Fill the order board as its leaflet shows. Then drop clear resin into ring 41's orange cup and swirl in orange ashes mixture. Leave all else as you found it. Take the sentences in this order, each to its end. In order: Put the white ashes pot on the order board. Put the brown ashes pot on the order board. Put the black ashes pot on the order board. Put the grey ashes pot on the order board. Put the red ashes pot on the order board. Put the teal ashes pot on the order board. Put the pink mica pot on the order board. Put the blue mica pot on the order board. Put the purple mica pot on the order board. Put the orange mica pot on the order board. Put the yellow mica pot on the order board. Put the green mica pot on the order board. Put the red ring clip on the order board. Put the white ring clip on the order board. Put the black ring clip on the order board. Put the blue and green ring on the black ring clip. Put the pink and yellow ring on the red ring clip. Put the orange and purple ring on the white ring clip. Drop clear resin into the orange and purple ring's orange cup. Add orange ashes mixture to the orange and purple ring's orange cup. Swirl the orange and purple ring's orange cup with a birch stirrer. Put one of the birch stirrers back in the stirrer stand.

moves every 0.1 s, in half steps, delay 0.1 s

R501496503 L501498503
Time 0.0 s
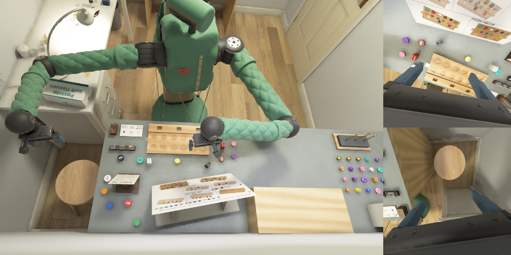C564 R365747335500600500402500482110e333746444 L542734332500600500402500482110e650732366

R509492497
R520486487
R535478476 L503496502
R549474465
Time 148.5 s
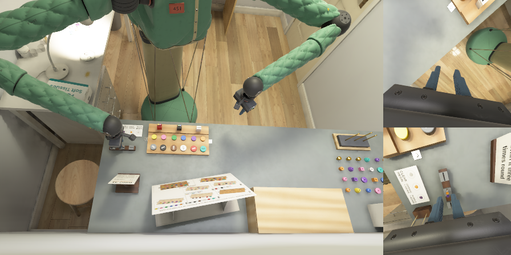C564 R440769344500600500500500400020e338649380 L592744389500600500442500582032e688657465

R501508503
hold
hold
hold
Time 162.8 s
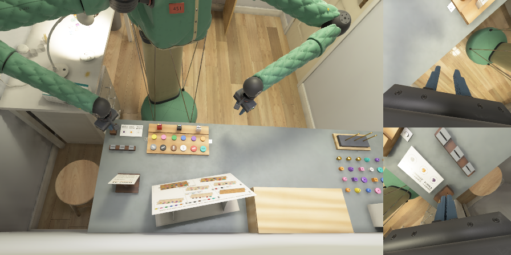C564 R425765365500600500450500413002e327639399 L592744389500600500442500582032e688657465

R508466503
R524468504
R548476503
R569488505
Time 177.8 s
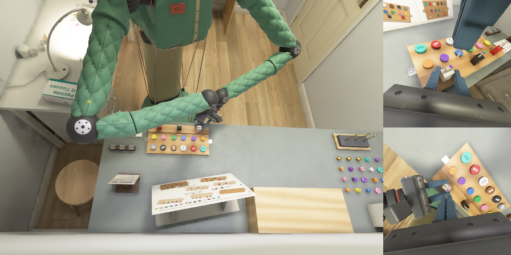C564 R544752373500600500450500413002e428680329 L542773373450557435421500561032e667717483

R503508499
R499504502
hold
hold
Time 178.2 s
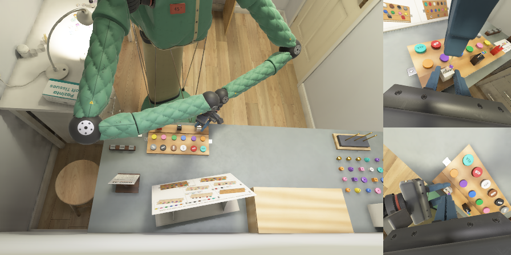C564 R544754373500600500450500413002e428681329 L542773373450557435421500561032e667716483

hold
R500508500
R500518500
R499518502
R499510502
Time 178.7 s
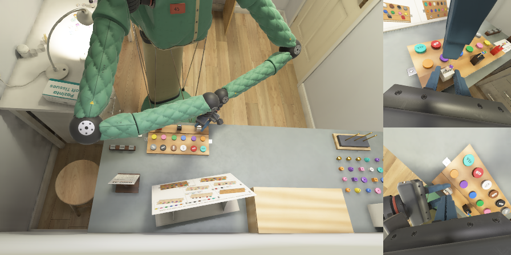C564 R544757373500600500450500413002e428682330 L542773373450557435421500561032e667716483

hold
hold
hold
hold
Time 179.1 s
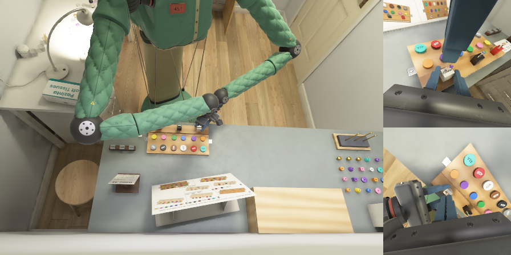C564 R544758373500600500450500413002e428682330 L542773373450557435421500561032e667716483

hold
hold
hold
R502500501
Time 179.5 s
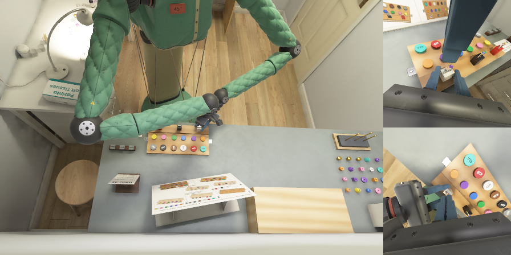C564 R544758373500600500450500413002e428682330 L542773373450557435421500561032e667716483

hold
hold
hold
R498500503
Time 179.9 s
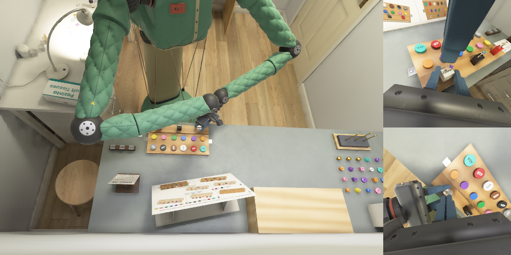C564 R545758373500600500450500413002e429682330 L542773373450557435421500561032e667716483

hold
hold
R498498499
R499498497
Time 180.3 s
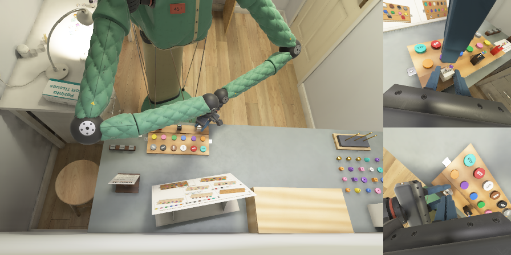C564 R544758373500600500450500413002e428682330 L542773373450557435421500561032e667716483

R504498498
R504498501
R504498505
R503498507
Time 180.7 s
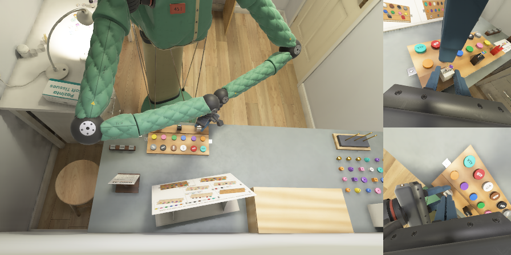C564 R545758372500600500450500413002e429683330 L542773373450557435421500561032e667716483

R500498507
R496498507
R494498506
R493498503
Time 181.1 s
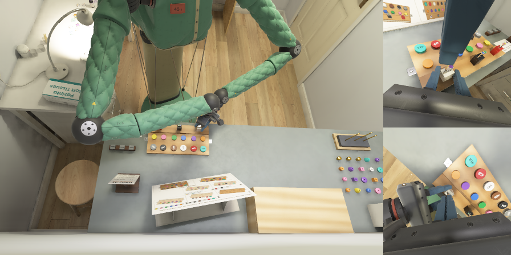C564 R545758373500600500450500413002e429683330 L542773373450557435421500561032e667716483

R493498500
R495498497
R498500496e502492497
R502498497e507494497
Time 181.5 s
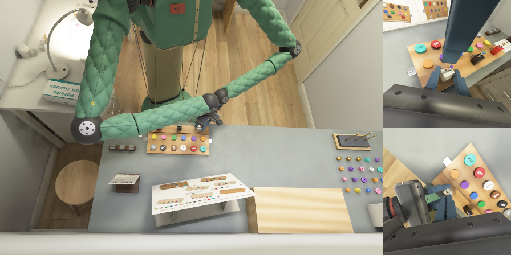C564 R544758373500600500450500413002e428682329 L542773373450557435421500561032e667716483

R504498498
R504498501
R505498503
R504498505
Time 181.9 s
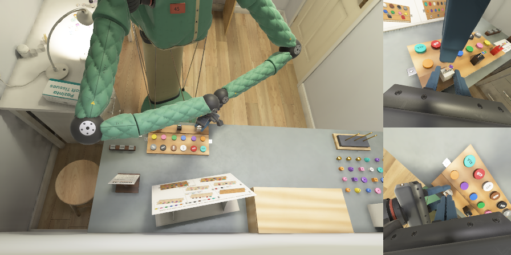C564 R545758372500600500450500413002e430682329 L542773373450557435421500561032e667716483

R500498507
R496498507
R494498506
R493498503
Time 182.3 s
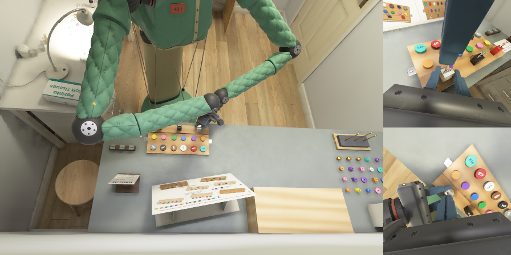C564 R545758373500600500450500413002e429682329 L542773373450557435421500561032e667716483

R493498500
R495498497
R498498496
R502498497
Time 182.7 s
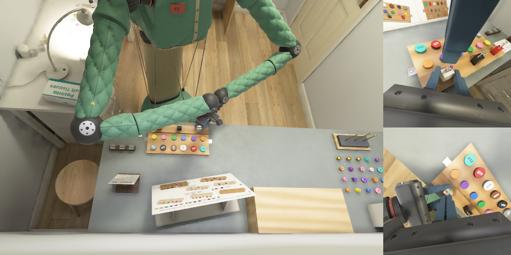C564 R544758373500600500450500413002e428682330 L542773373450557435421500561032e667716483

R504498498
R504498501
R504498505
R503498507
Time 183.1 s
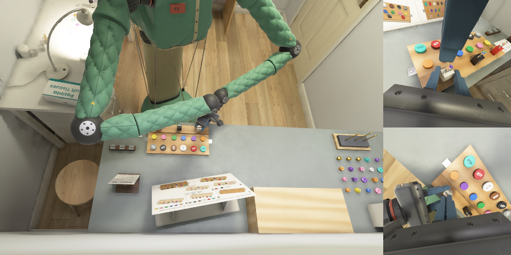C564 R545758372500600500450500413002e429682329 L542773373450557435421500561032e667716483

R500498507
R496498507
R494498506
R493498503
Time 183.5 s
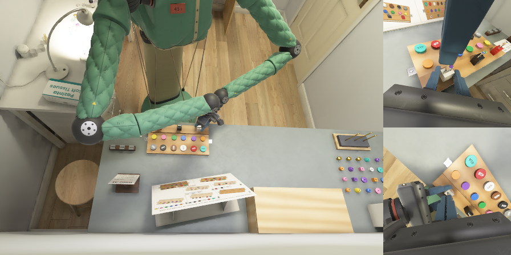C564 R545758373500600500450500413002e429682330 L542773373450557435421500561032e667716483

R493498500
R495498497
R498498496
R502498497
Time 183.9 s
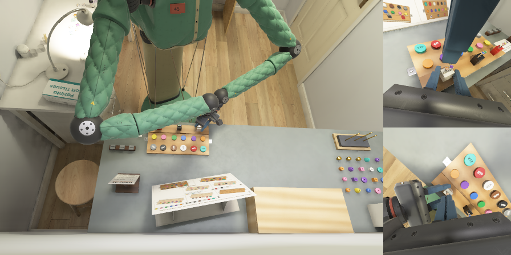C564 R544758373500600500450500413002e428682330 L542773373450557435421500561032e667716483

R504498498
R503498502
R502498504
hold
